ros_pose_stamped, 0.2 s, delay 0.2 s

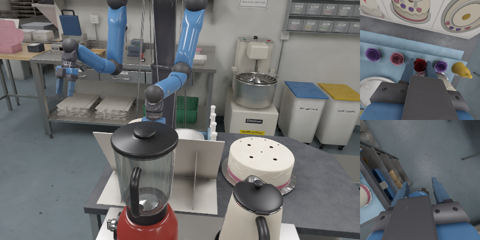R 476 -341 210, 35 -7 -93, -21 -98 -1, 61. L 621 147 75, 20 3 -98, 13 -99 0, 31. Base. Camera 1578 451 696, -88 -18 -44, -21 98 3
right_pose: {position: {x: 0.4764, y: -0.3413, z: 0.2101}, orientation: {x: 0.977, y: -0.106, z: 0.184, w: 0.017}}
right_gripper: {position: 0.0611}
left_pose: {position: {x: 0.6214, y: 0.1467, z: 0.0747}, orientation: {x: -0.993, y: -0.065, z: -0.102, w: 0.007}}
left_gripper: {position: 0.0312}
base: {forward: 0.0000, left: 0.0000, turn_left: 0.000}

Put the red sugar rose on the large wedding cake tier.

right_pose: {position: {x: 0.4763, y: -0.3413, z: 0.2101}, orientation: {x: 0.977, y: -0.106, z: 0.184, w: 0.017}}
left_pose: {position: {x: 0.6291, y: 0.1735, z: 0.1344}, orientation: {x: -0.993, y: -0.059, z: -0.103, w: 0.006}}
left_gripper: {position: 0.0199}
